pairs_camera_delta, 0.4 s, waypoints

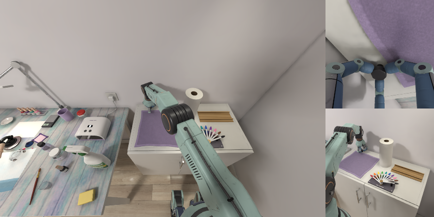R -106 -3 907, -5 49 87, -86 42 -29, 23, tips 0 -21 132, 16 9 133, -17 9 132. Base. Camera 697, 0 -65 -76

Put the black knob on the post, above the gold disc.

position x=+2 y=-8 z=-12 grip=-15 thumb thumb_x=+0 thumb_y=+6 thumb_z=-3 index index_x=-9 index_y=-5 index_z=-5 middle middle_x=+8 middle_y=-4 middle_z=-5 | base forward=+0 left=+0 turn_left=+0.0
